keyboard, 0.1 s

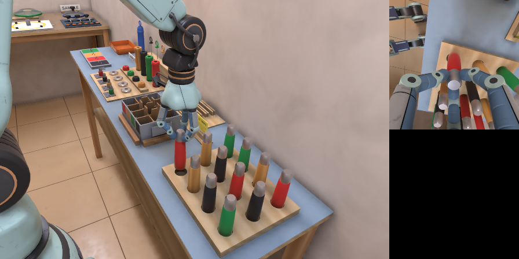R -18 397 555, 0 100 0, 96 0 27, 18, tips 0 -17 146, 14 9 146, -15 8 146. Base. Camera 518, 3 57 82, 100 -5 0

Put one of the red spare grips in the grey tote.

> a7 r8 w20 x15
